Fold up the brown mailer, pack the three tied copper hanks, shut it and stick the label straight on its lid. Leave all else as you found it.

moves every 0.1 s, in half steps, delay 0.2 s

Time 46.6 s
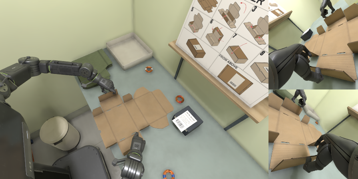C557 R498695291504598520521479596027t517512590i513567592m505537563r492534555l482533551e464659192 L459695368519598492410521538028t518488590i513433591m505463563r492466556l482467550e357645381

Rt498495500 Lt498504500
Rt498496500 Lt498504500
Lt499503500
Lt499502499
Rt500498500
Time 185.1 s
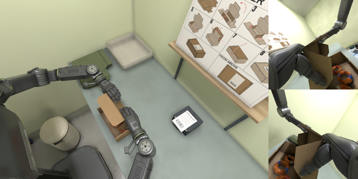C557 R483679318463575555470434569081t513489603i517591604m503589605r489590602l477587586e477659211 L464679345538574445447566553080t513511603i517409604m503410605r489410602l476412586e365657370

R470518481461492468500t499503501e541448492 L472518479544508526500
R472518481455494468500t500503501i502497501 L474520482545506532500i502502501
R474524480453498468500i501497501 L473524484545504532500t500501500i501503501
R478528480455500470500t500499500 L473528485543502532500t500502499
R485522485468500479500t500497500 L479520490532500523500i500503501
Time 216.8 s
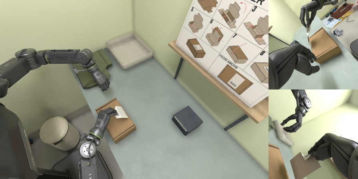C557 R469667323551557564503424565000t511539603i518538604m503542606r489542601l476540592e458672206 L449676365501600498430502572017t513475604i518446605m503446605r489445603l477444592e361635384

R496512496494488495500
R496512496494488495500
R496512496494486495500
R496510496494488497500t510511495
R498506496i499494497m501486491
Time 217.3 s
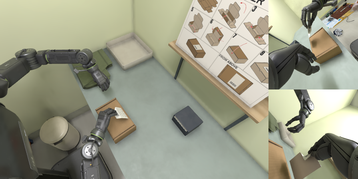C557 R468669323548558566496427568000t511539603i518538604m504542606r489542601l476540592e462670204 L449676365501600498430502572017t513475604i518446605m503446605r489445603l477444592e361635384

Rt510512495
hold
Rt511513494i499493497
hold
Ri498492496m502486491
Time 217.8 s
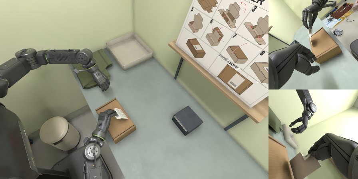C557 R468670323545559566492428569000t511539603i518538604m503542606r489542601l476540592e463668204 L449676365501600498430502572017t513475604i518446605m503446605r489445603l477444592e361635384

R500502500500504498500t510513494i497490495e497504506
R500502500500508498500t511514493m502486491e493508507
R502506500500510500500i498491496e487510509
R502506500500510500500i499492497e487510507
R500508498t512515493
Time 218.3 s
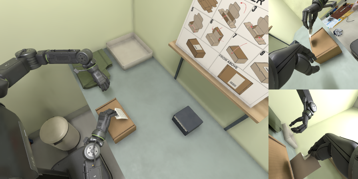C557 R468671323548559565494428569000t511539603i517538604m503542606r489542601l476540592e462669204 L449676365501600498430502572017t513475604i518446605m503446605r489445603l477444592e361635384

R496510498
R494512495
R493512493
Ri498492496
hold
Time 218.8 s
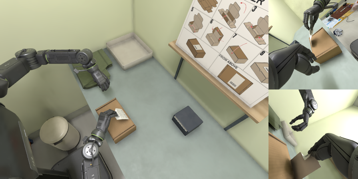C557 R468673323550559563496428570000t511539603i518538604m503542606r489542601l476540592e460671204 L449676365501600498430502572017t513475604i518446605m503446605r489445603l477444592e361634384

hold
R498500498i496491495
hold
hold
R493506493502502500500 L521504468
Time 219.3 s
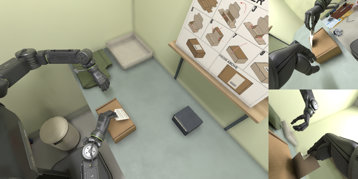C557 R468674322550559563496428570000t512539603i520537604m503541605r489542601l476540592e459671204 L449676365501600498430502572017t513475604i518446605m503446605r489445603l477444592e361634384

R487514489 L542510438500502500500
R481520486500504500500i498491496m502486491 L560514415500504500500
R481520484500504500500 L565514408500504498500
R483522486500504500500 L567514406500504498500
R483524486t513516492i501493497m502487491 L565514406500504498500
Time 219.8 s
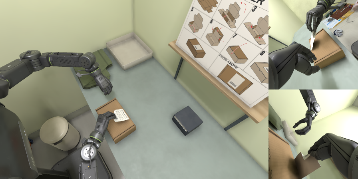C557 R465676321551559563497428569000t510539603i517538604m503541606r489542601l476540592e455673203 L456678356501600498431502573017t513475604i518446605m503446605r489445603l477444592e370639382

R485526489t514517492i501495498m502487492 L565514408500504500500
R487528491i500495498m502486491 L565514408500506500500
R489528491i498492496 L565514408
R491528493 L560514411500504498500e576514463
L542510436
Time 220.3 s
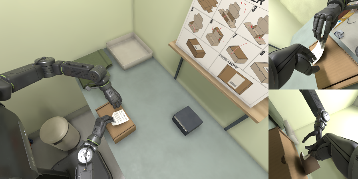C557 R463682319552559562498428569000t511539603i517538604m503541606r489542601l476540592e449675200 L470681336501600498434502575017t513475604i518446605m503446605r489445603l477444592e387644374

R496510498t510515493i495489494
hold
hold
Ri497489495 L498498500
hold
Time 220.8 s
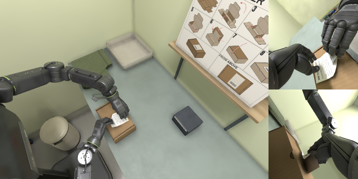C557 R462685318552559562498428569000t512539603i519539604m503540605r489542601l476540592e447676200 L477683326501600498435502576017t513475604i518446605m503446605r489445603l477444592e394645371

hold
hold
hold
L496498502
hold
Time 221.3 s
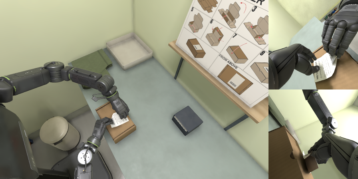C557 R462685318552559562498428569000t512539603i518539605m503540605r489542601l476540592e447675200 L477683326502600498435502576017t513475604i518446605m503446605r489445603l477444592e393645371

hold
hold
hold
R498498498498496498500
R498498496496494496500
R498498496494490495500
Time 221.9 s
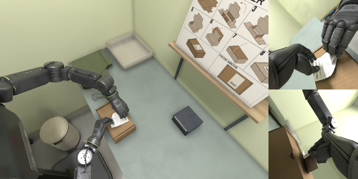C557 R462685318551559562498428569000t512539603i518539605m503540605r489542601l476540592e447675200 L477683327502600498435502576017t513475604i518446605m503446605r489445603l477444592e393645371

R498500496492490495500
R500498496492490495500
R500498496492490495500
R500498496492490495500
R498500498492490495500
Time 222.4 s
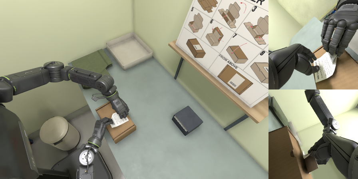C557 R462685318549560563491432572000t512539603i518539605m503540605r489542601l476540592e453672199 L477683327502600498435502576017t513475604i518446605m503446605r489445603l477444592e393645371

hold
hold
R498498498
hold
hold
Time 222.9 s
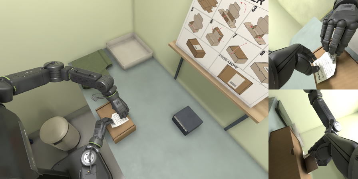C557 R462685317548562563486435574000t512539603i518539605m503540605r489542601l476540592e457670198 L477683326502600498435502576017t513475604i518446605m503446605r489445603l477444592e393645371

hold
hold
hold
R496498502
hold
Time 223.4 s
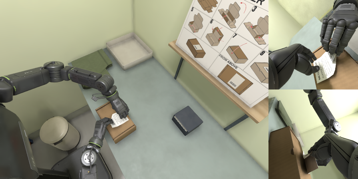C557 R462685317548561563486435574000t512539603i518539605m503540605r489542601l476540592e457670198 L477683327502600498435502576017t513475604i518446605m503446605r489445603l477444592e393645371

hold
hold
hold
L498512500
L498526500
L498536500
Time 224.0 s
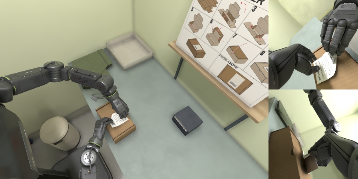C557 R462685318548561563486435574000t512539603i518539605m503540605r489542601l476540592e457670199 L477683327502600498435502576017t513475604i518446605m503446605r489445603l477444592e393645371

L498538502
L498530502
L498522500
L498516500
L498512500
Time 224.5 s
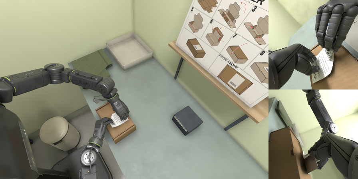C557 R462685318548561563486435574000t512539603i518539605m503540605r489542601l476540592e457670199 L477690327502600498435503576017t513475604i518446605m503446605r489445603l477444592e392648370

L498508500
Rt509512494i498491496m501490493
Rt503504499i499497499m500496498 Lt499502501
Rt500499500i500501500m500501500
Rt501499500r500502500l500502500
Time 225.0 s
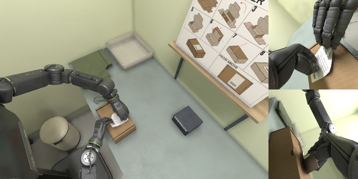C557 R461685318548561563486435574000t511539603i517539605m503541605r489542601l476540592e457670199 L477691327502600498435502576016t513475604i518446605m503446605r489445603l477444592e392648369

Rt501498500i500502501m500501499r500503500l500503500
Rt502497500i500503501m500501499r500504500l500503500
Rt502492501i500508501m500506500r500506500l500506500 Lt498503501
Rt503483502i500516501m501510499r500509501l500512500
Rt504477501i501521499m501512498r500512501l500514500 Lt498504501
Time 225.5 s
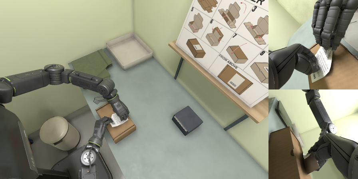C557 R461684318548561563486435574000t510538602i518541605m502545606r489546601l477543592e457671199 L477691327502600498435502576016t513474604i518446605m503446605r489445603l477444592e392648369

Rt504475501i500522496m501509499r500508501
Rt500478500i499510498m500504500r500503500l500506500 Lt498505501
Rt498483500i499499501m500501501 Lt498506501
Rt498490500i500494502
Rt498495501
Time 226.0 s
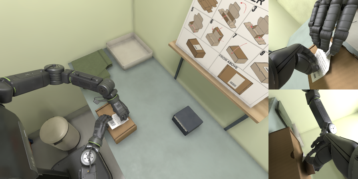C557 R461685318548561563486435574034t515514603i518563604m503557605r489557602l476558592e457671199 L477691327501600498435502576016t513475605i518446605m503446605r489445603l477444592e393648369

Rt497498501i500497500
Rt498504501
Rt499512500
Rt500512500 Lt497504500
Rt500509500
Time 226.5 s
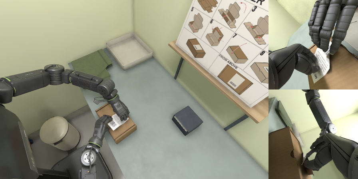C557 R461684317548561563486435574034t513511604i518557605m503557605r489557602l476558592e457670199 L477691327502600498435502576017t513475605i518446605m503446605r489445603l477444592e392648369

hold
Rt500503500 Lt497504501i500499501
hold
hold
hold
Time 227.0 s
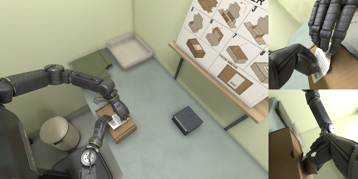C557 R461684317548561563486435574023t513522604i517557605m503557605r489557602l476558592e457670199 L477691327502600498435503576018t512476604i517446605m503446605r489445603l477444592e392648369

Lt498503500
Li501499500
Lt499502500
Li501498500
R498500500
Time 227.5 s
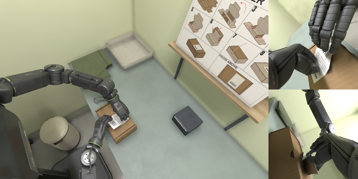C557 R461684318548561563486435574022t513522604i517557605m503557605r489557602l476558592e457670199 L477691327502600498435503576018t512477604i518446605m503446605r489445603l477444592e392648369

R490504495
R483506488
R475508484 Lt499501501
R472508479 Li500500501
R474508478504504504500e470504479 Li499501500
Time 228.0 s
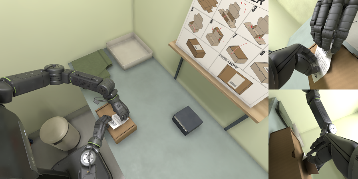C557 R460685317548561563486435574021t511523604i517557605m503557605r489557602l476558592e455671197 L477692327502600498435502576019t512477604i518445605m503446605r489445603l477444592e392648369

R476508474509510511500t502498501e450510473
R483504464520524524500e415518468
R490500457529536535500t502498501i500498500m500497500r500498500l501497500e385520465
R504498454534544541500t502502500i500499500m500499500r500495500l501495500e382516469 Lt498503500
R520496454536548543500t502508498i500496499m500498499e397510481
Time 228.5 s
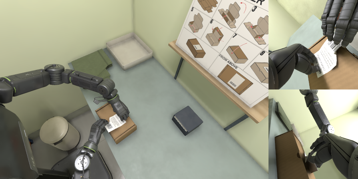C557 R456687312548561564497429570020t511525604i517557605m503557605r489557602l476558592e442674192 L477691327501600498435502576017t513475605i517446605m503446605r489445603l477444592e392648369

R536498457538548544500t502515495i500493498m500497499l500498500
R546496460538550544500t502519493i500490497m500495498r500501500l500501500
R550496462540550544500
R551496467538548544500t499506497m500497499r500497500l500497500 Lt500502501
R552500479533540537500t498483505i500505502m500502502r500500501l500501500 Li501501500
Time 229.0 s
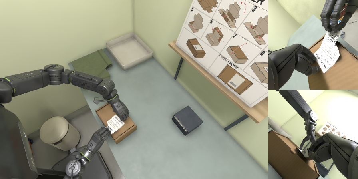C557 R462686303550559563542419542000t515540600i518549603m504552604r489553602l477554592e424675190 L477692327502600498435502576017t512475604i517445605m503446605r489445603l477444592e392648369

R556502497524532528500t498479506i500506503r500501500l500501500
R562506522515520515500t499478506r500502500
R561510538t499486502i500501500 Lt500503500
R545510534
Rt501493500 Li499499500
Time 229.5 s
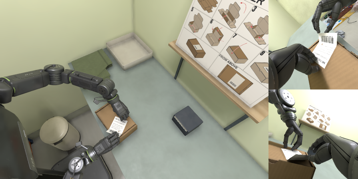C557 R473686301553558562565425514018t512523605i518555606m503553605r489553602l477555592e421679198 L477692327502600498435502576018t511476605i518446605m503446605r489445603l477444592e393648369

Rt502496500 Lt507497500
Rt504498500 Lt509495500
Rt504501501 L496504496t511494500
Rt504502501 Lt512493500
R500500502498492498500t504502501 Lt513492500
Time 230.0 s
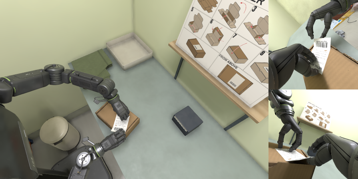C557 R478687304553558562566426513022t510519605i518553605m503553605r489553602l477555592e422680201 L477692327502600499435502576023t506481604i517445605m503446605r489445603l477444592e393648369

R502500504493478491500t503502500 Lt514491499
R502500504489466487500t502501500e563484466 Lt515490499
R502500504487458485500 Lt514490498
R502500504487456485500 Lt511490498
R502500504488456483500t500495501
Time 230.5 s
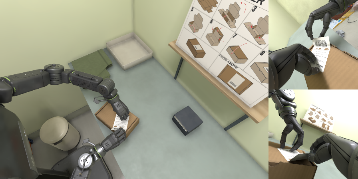C557 R478687305548558566560424524013t514528604i518553605m503553605r489553602l477555592e430678196 L477692327502600499435502576020t513478605i517445605m503446605r489445603l477444592e392648369

R500500504488456483500 Lt509490498
R500502504488456483500t499495501 Lt508489498
R500502504487454485500t499494501
R500502502487454485500t499500500 Lt505492498
R500502502485454485500r500497500 Lt503493498
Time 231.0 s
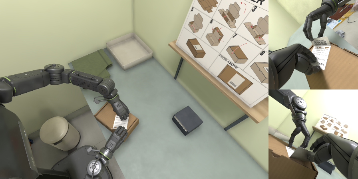C557 R478687307533559574540421546017t514524605i518553605m503554606r489556602l477555592e444672190 L477692327502600499435502576016t518475605i517445605m503446605r489445603l477444592e392648369

R500502502485456485500m500498499 Li500501500
R500500502489464487500r501496499 Lt501494498
R500500500
Rm500497499r501495499 Lt500495498
R498502498498496500500t500501500 Lt499495499
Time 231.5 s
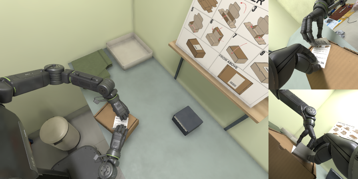C557 R478687308517564575515423562017t513524605i518553605m503554605r489555603l477555592e452668188 L477692327502600499435502576016t518474604i517446605m503446605r489445603l477444592e392648369

Rr500496499 Lt498495499
Lt498496499i501499500m500499501
Lt497496499
Rr501496498 L500502498t497497499
L500494498t497498499
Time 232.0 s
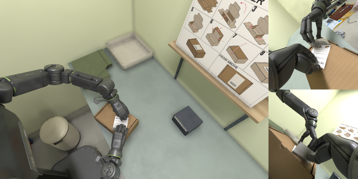C557 R478687308515564575512423563016t513525605i518553605m503554605r489554603l477555592e453667188 L477692327502600498435502576015t516474604i518446605m503446605r489445603l477444592e392648369

Rr501495498 L498484498t498500500m500498501
L498474500t499503501
Rm500497499r500495499 L498470500t500504501
L498478500
Lm500501499
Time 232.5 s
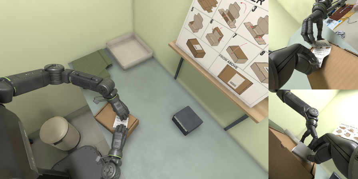C557 R478687308515564575512423563016t513525605i518553605m503554605r490553601l477555592e453667188 L477689327502600498435502576015t512473604i518445605m503445606r489445603l477444592e392647370

Rr500497500 Lt500501500
Rr500498500
hold
Rr500499500
R498498498r501500500
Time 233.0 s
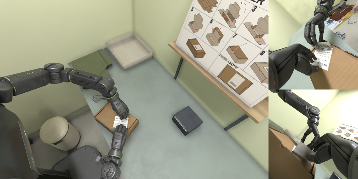C557 R478687308515564575512424563015t513525605i518553605m503553605r489551602l477555592e453667188 L477687327502600498435502576017t512475604i518445605m503446605r489445603l477444592e393647370

R497496494m499497499
R486490499498496500500r500501500
R480492498492494501500e597430497
R485498493484494503500r500502501e622404501
R490504483478496504500m501501501r500502501
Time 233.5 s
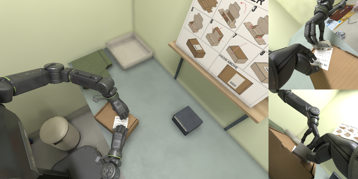C557 R477686307514565575512424564014t513525605i518553605m503551605r490551601l477555592e459663187 L477687327502600498435502576017t512475604i518445605m503446605r489445603l477444592e393647370

R492510483480496504500m501502501
R491512487486498503500
R493512493
Rm500501500r500494499
R496508500498498500500r500492498
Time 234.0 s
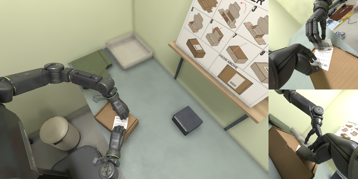C557 R474687305511574567511432573015t513525605i518553605m503552605r489559603l477555592e473650187 L477687327502600498435502576017t512475604i518445605m503446605r489445603l477444592e393647370

Rr501491498
Rr501491498
Rr501491498
L494498499500498500500
L472498501500490500500
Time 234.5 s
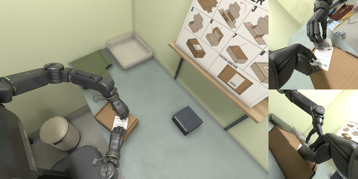C557 R474688304511574566511433573015t513525605i518553605m503553605r489555602l477555592e474650187 L477687327502600498435502576017t512475604i518445605m503446605r489445603l477444592e393647370

Rr501496499 L448498501500478500500
R496502504 L428498501500472500500
R494500503r501498500 L420500501500468500500
Rr500499500 L417500502500468500500
Rr500501500 L424502501498468500500
